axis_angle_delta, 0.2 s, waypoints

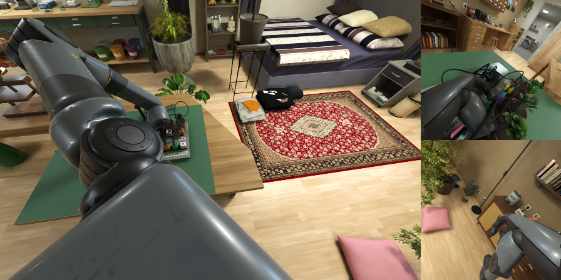R 392 -338 297, -1 0 -100, -20 -98 0, 28, tips 17 16 108, 27 77 109, 6 44 75, -13 40 67. L 141 637 71, -14 82 -55, 92 31 23, 6, tips 16 -30 107, 25 -62 109, 6 -44 74, -13 -41 65. Base. Head 43 54. Camera 104 49 622, 42 40 -81, 68 -73 0

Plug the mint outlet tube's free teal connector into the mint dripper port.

right position: -0.1 0.0 0.0; gripper: 2.8; thumb: 0.0 0.0 0.0; index: 0.0 0.0 0.0; middle: 0.0 0.0 0.0; ring: 0.0 0.0 0.0
left position: 0.0 -0.3 1.1; rotation: 0.86 0.51 -0.03 0.2; gripper: 0.6; thumb: 0.2 0.0 0.1; index: 0.0 -0.1 0.0; middle: 0.0 0.0 0.0; ring: 0.0 0.1 0.1
